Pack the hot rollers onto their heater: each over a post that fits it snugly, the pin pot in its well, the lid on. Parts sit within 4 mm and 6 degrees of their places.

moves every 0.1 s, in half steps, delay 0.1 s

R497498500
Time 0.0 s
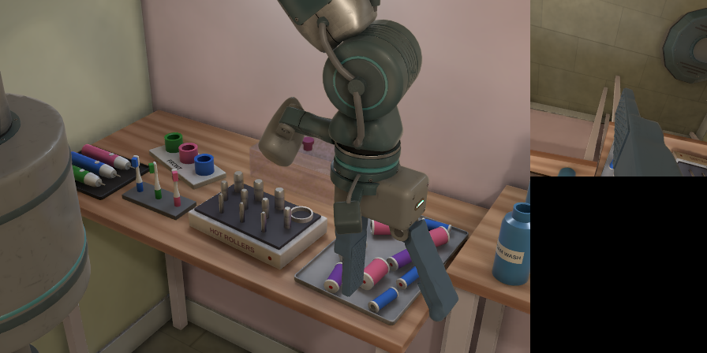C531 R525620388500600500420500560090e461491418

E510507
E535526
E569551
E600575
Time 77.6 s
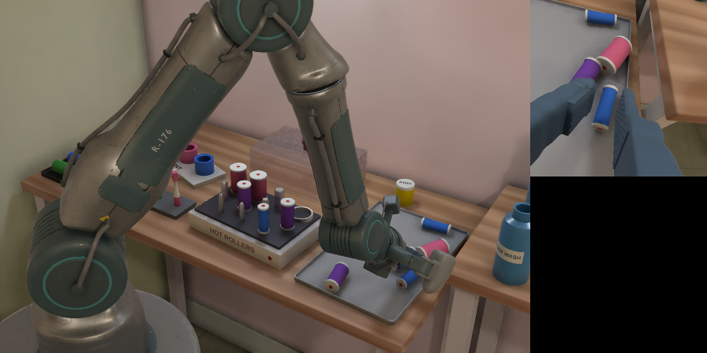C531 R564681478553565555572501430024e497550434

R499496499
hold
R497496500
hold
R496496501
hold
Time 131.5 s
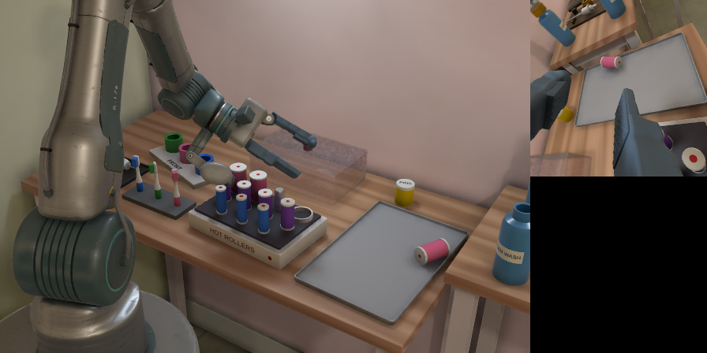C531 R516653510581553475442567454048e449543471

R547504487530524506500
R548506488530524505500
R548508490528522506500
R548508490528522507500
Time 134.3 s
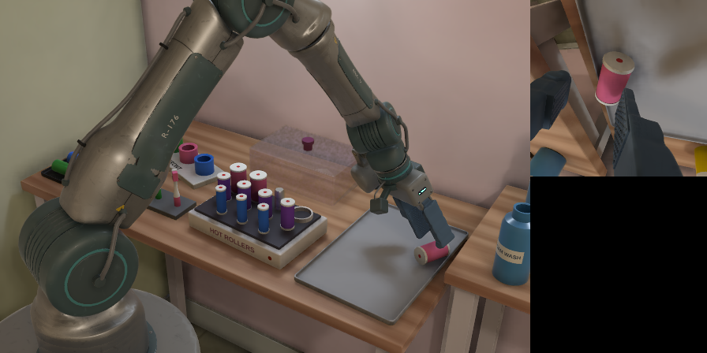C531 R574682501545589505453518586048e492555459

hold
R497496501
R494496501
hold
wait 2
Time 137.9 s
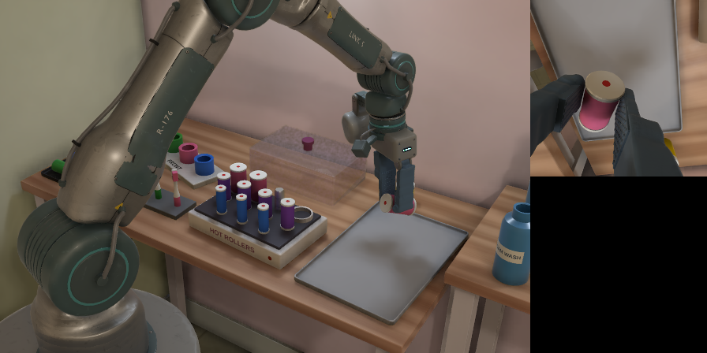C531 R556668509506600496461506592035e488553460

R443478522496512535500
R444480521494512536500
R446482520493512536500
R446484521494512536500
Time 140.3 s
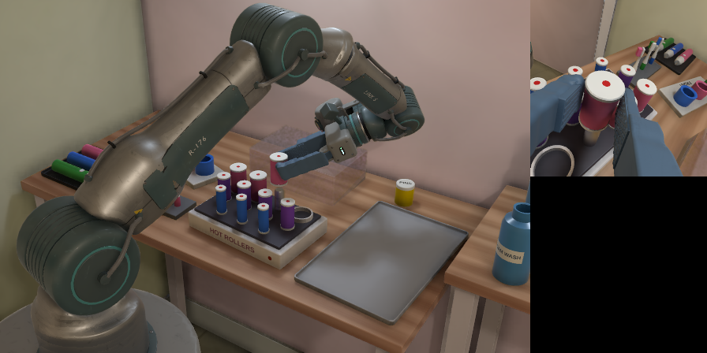C531 R504660532409542502502499600035e503580478

R498498498
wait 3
R498506500504500500500
R496514502506500502500
R496518500
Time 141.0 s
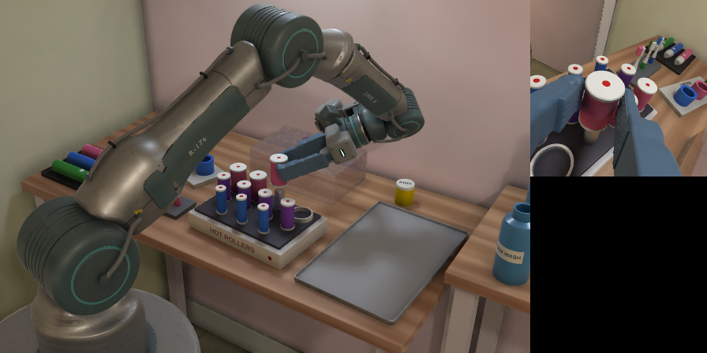C531 R504661532409542503502497600035e503580478

R498518500502500500500
R498516500
R498518500
R498526498
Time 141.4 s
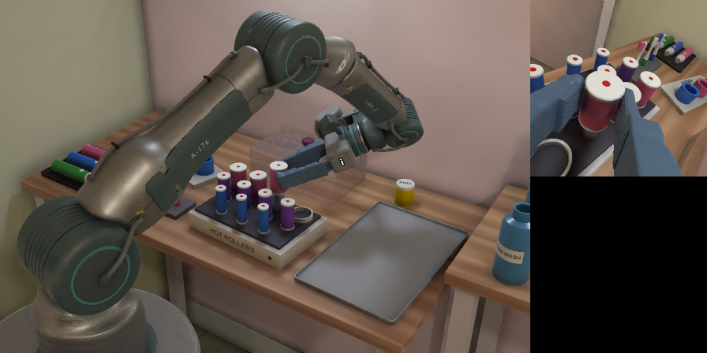C531 R504665533409542503502496600035e504582479

R498536498
R496540498
R496538498
R496530498
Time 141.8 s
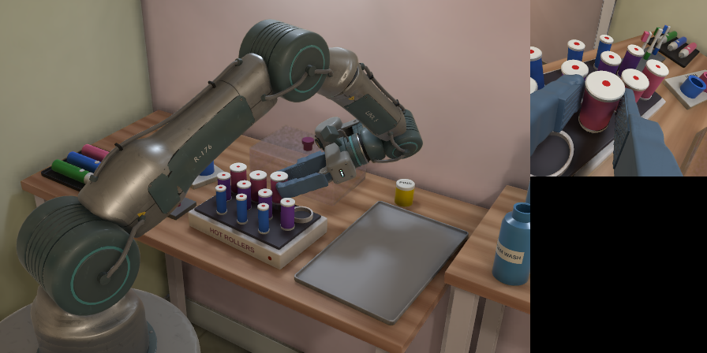C531 R504672533409541503502496600035e506586480

R496522498
R496514498
hold
hold
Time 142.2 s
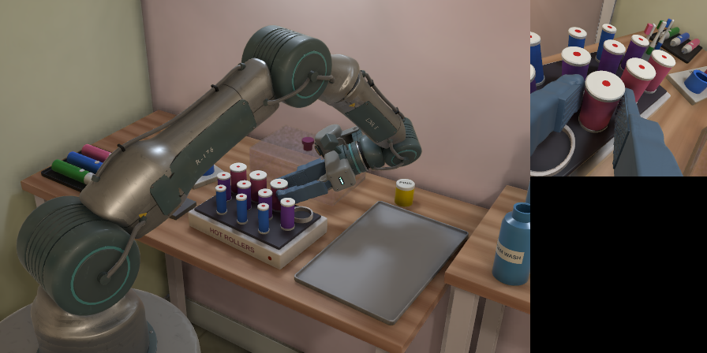C531 R504675533409541503502496600035e507589481

R496502498500500498510
hold
hold
R496500498
R498496502
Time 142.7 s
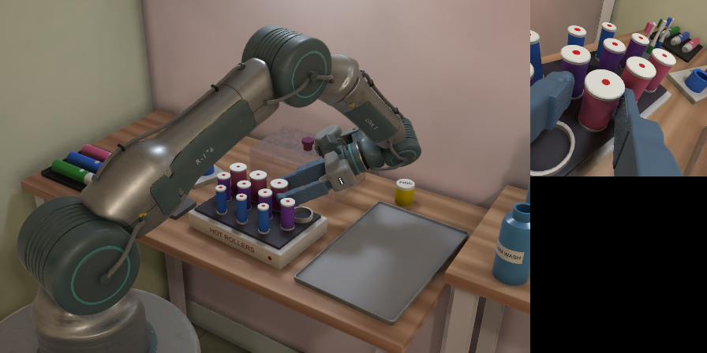C531 R504675533409542504502496600045e507589481

R500492506
R512478507
R524462503500500498500
R532454502505498490500
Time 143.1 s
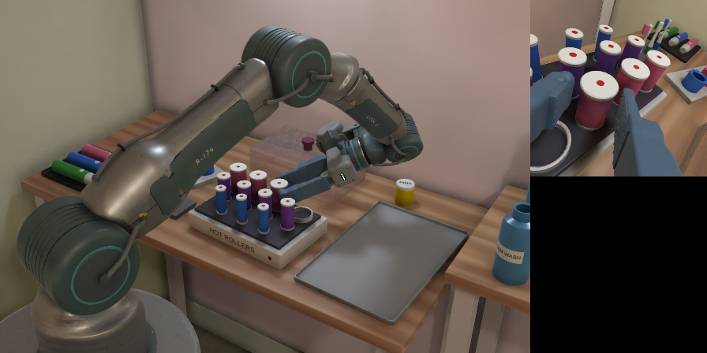C531 R506673534409542503502496600045e507589481

R532458506507492482506
R537472511508488475500
R542486515510488469500
R546494516511488467500
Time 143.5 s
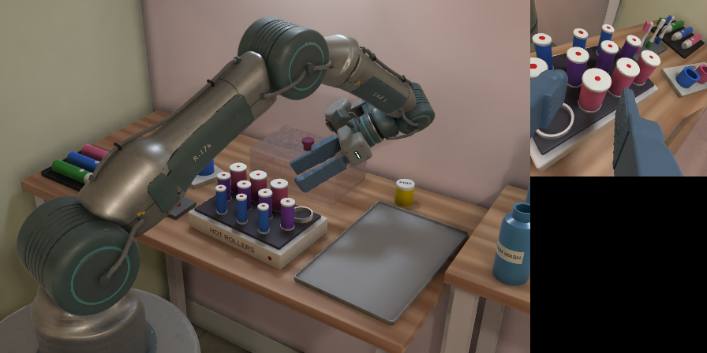C531 R514666536416554501495491599051e505585480

R546496515512488468500
R546500515512486468500
R546502514513486466500
R545504516512488466500
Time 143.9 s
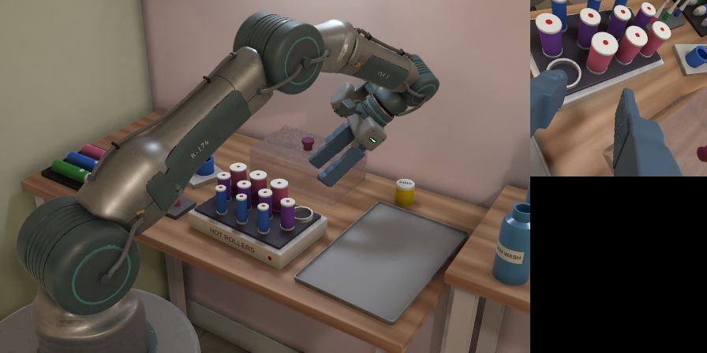C531 R524666539431572499483485597051e504583480

R547504516511488466500
R548506515512488466500
R548506514513488466500
R548506515511488468500
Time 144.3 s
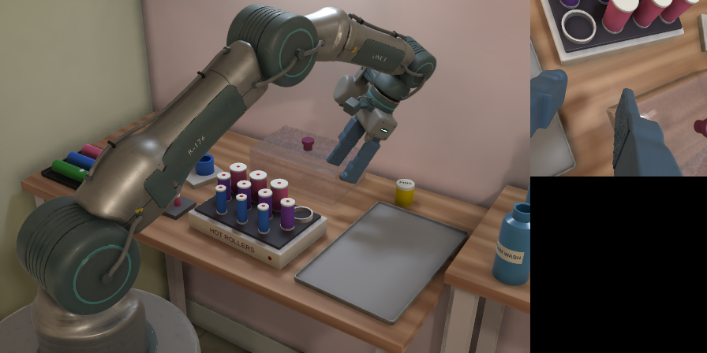C531 R535667543450587501470482594051e501581480

R547506516510486467500
R547508517511486466500
R548508517512488466500
R548508516513488466500
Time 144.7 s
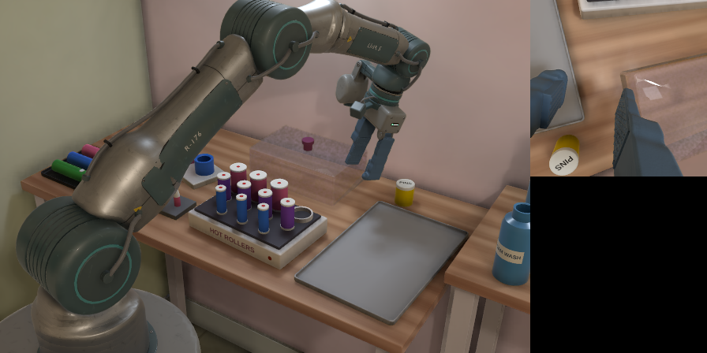C531 R545670546472596504457483589051e499578480

R548508517511488467500
R548508516512488468500
R549512516514488466500
R549512517513488465500
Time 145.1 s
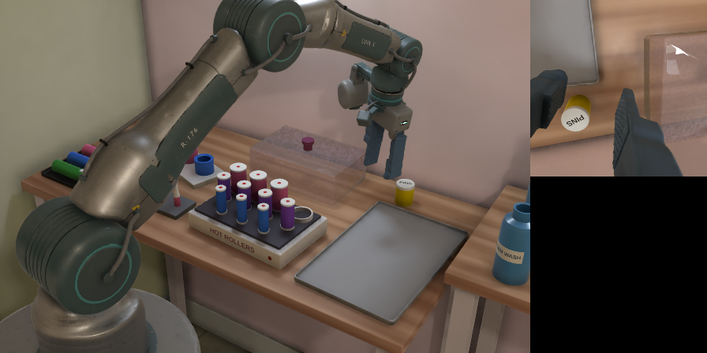C531 R556672550494599511445487583051e497575480

R548512518511488466500
R548512519511486466500
R547514517512486467500
R538514513511490473500
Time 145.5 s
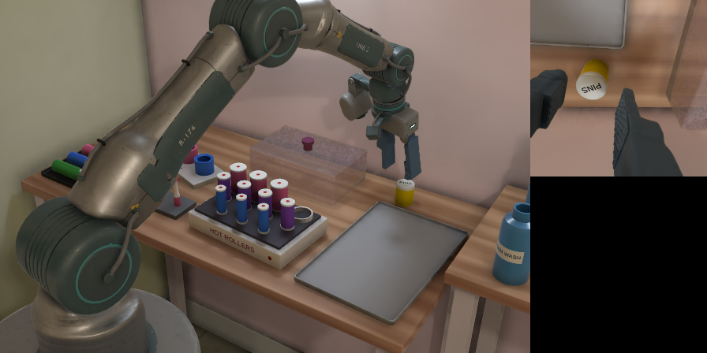C531 R567675554516597520435495576051e496573479

R526512509507494480500
R514508505505496488500
hold
hold
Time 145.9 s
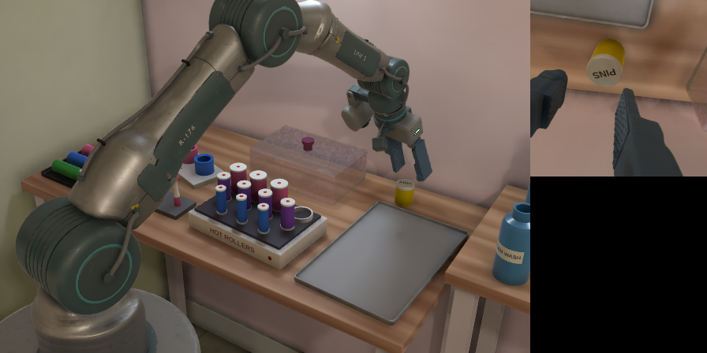C531 R572678556526593525431499573051e495573479

hold
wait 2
R499508499
R497518497
R499530499
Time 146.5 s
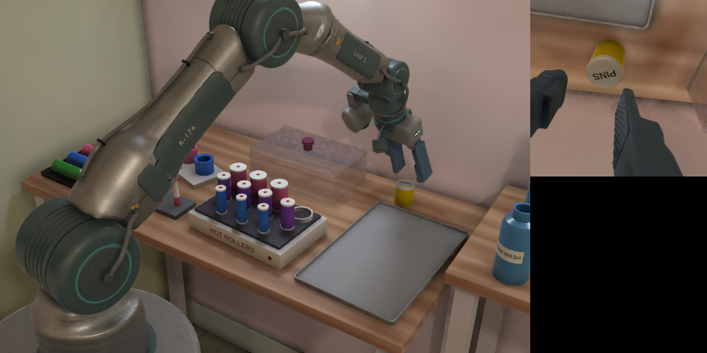C531 R572679556526593525432499573051e496573479

R499532499
R499528499
R497520497
R496512499
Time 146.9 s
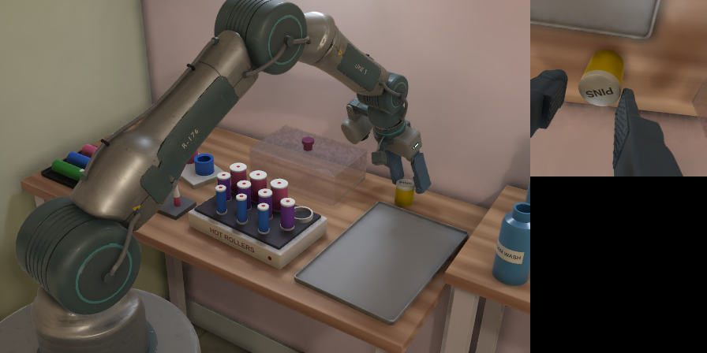C531 R572686556526593525432499573051e497576481

R497506500
hold
hold
R499496499499500499460
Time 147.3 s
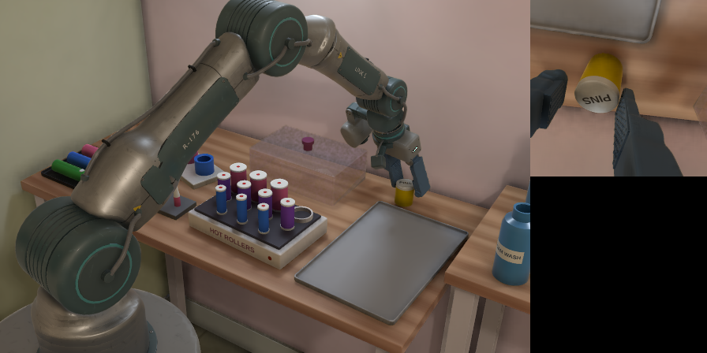C531 R572687556526593525432499573051e498577481

R499498499499500499460
R499498499500500500460
R499498499500500500460
R499498499500500500490
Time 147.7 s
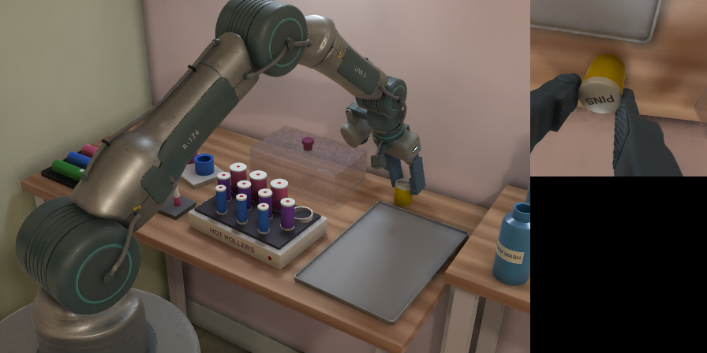C531 R572687556527593525432500573038e497577481

R497498500500500500490
R499494499500500500490
R497478497
R497456497
R487434493501502499500
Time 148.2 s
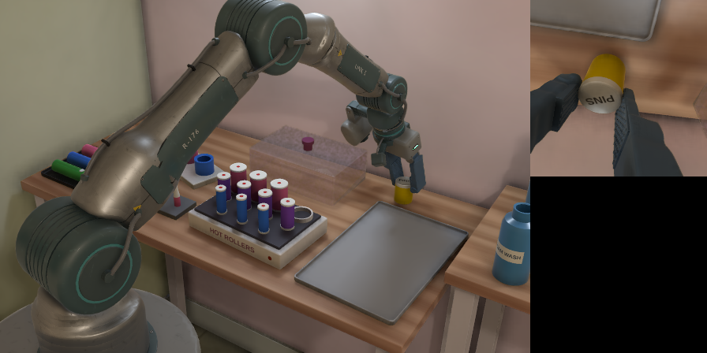C531 R572685556527593525432500573038e497576481

R476420488500504500500
R454416476500508500500
R436422463500512500500
R420436454500514500500
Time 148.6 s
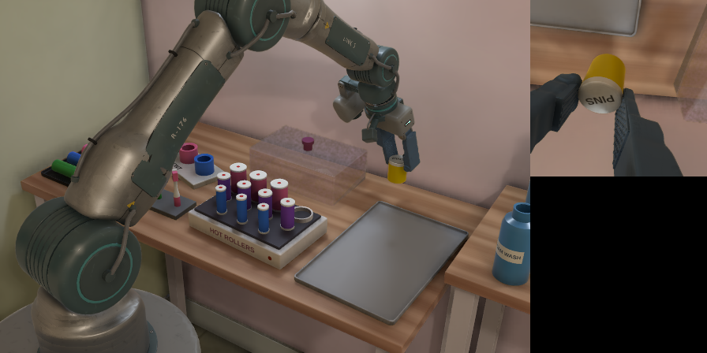C531 R565669553528593524435500576038e491566476

R412448450499516502500
R406462448499516502500
R405470447499518502500
R404478445499518502500
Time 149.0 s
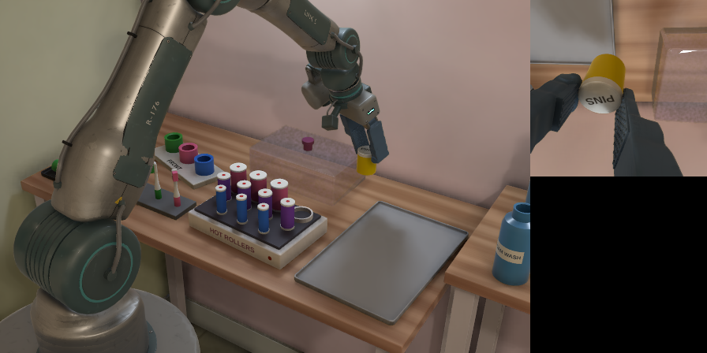C531 R547659542531593521444499583038e477550467

R402484446499518502500
R400494445497518501500
R404502446497516501500
R421512457499514502500
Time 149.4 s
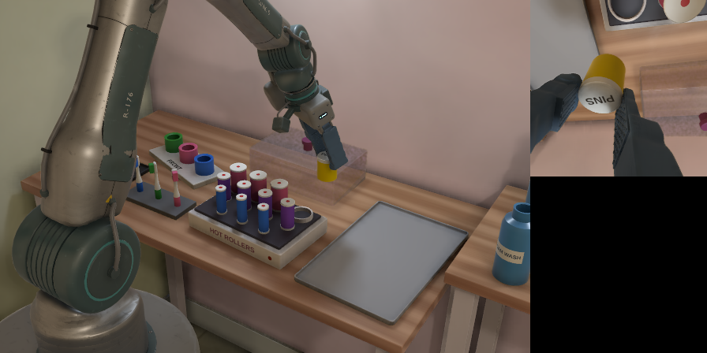C531 R526657531533593517455500589038e464540458

R442518468499510502500
R469514481499506502500
hold
hold
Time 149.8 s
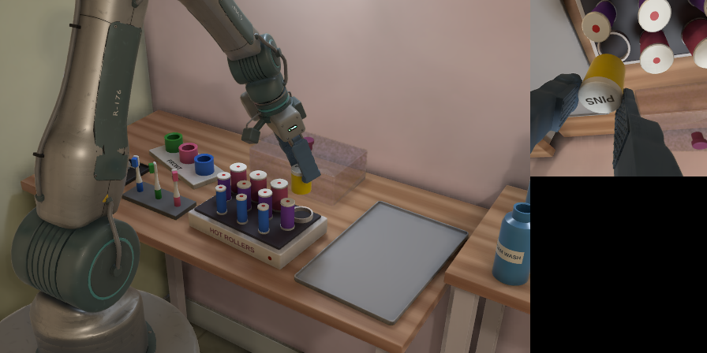C531 R516660525534593515461500592038e458537454

hold
hold
hold
R499496497
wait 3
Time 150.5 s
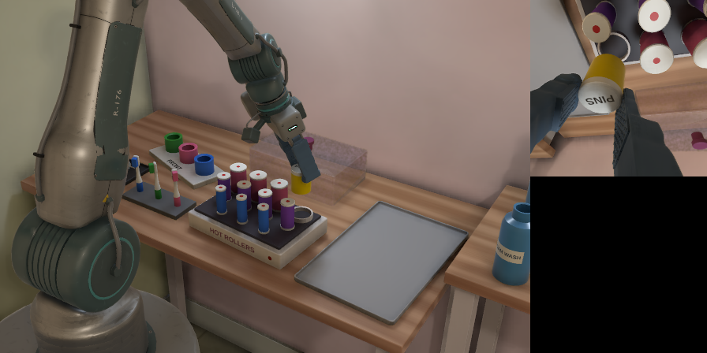C531 R516660525533593515461500592038e458537454

R501512498
R501528498
R501540498
R499542497
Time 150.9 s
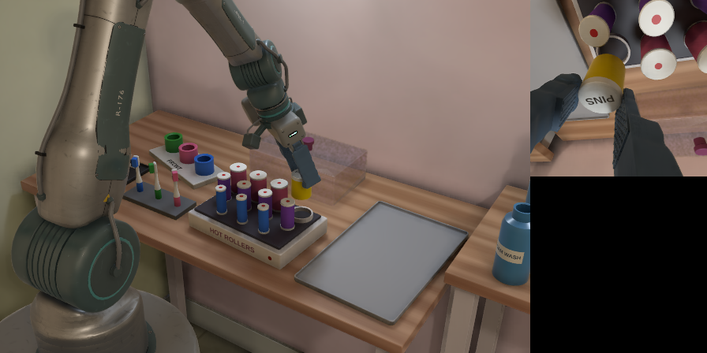C531 R517664525533593514461500592038e459538456

R499538497502500501500
R499532497
R499524497
R498518499
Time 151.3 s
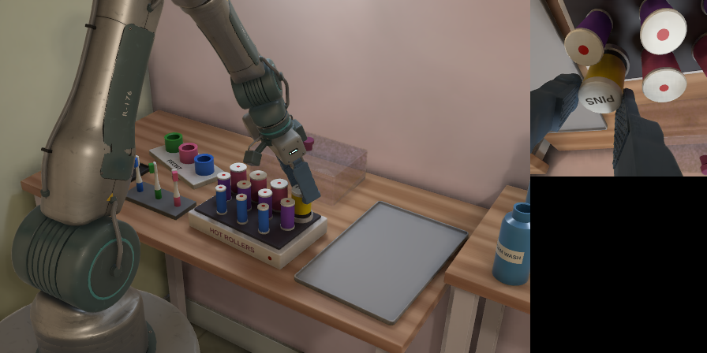C531 R517673525533593515461499592038e462541461

R498512499
R499508497
R499506497
R501504498
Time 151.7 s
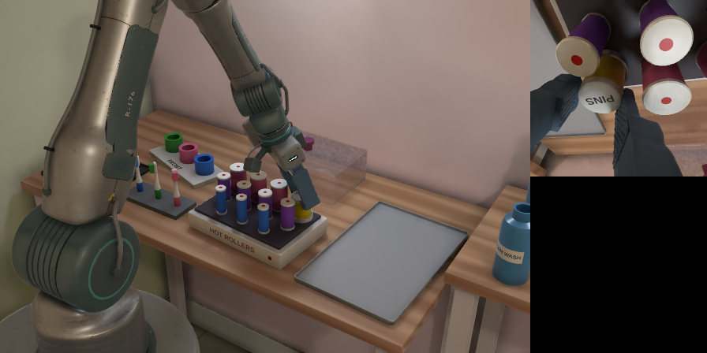C531 R516675525533593515461499592038e463542462

R500502500
hold
hold
R501498498
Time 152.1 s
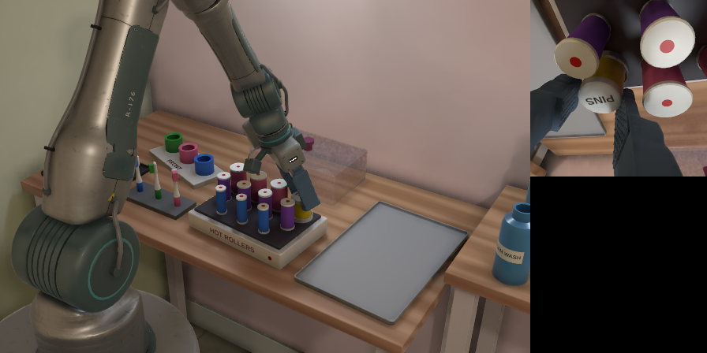C531 R517676525533593515461499592038e463542463

hold
hold
hold
R498498499500500500510
R498498499500500500509
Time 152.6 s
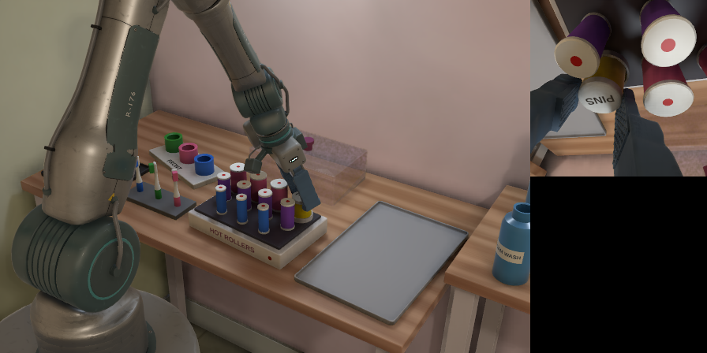C531 R517676525533593515461499592038e463542463

hold
R499500497
hold
hold
hold
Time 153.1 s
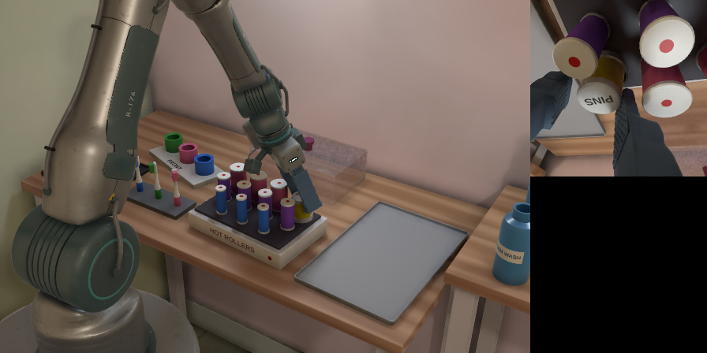C531 R517676525533593515461499592047e463542463

R498498499
R497496501
R496488500
R492476499
R487462495
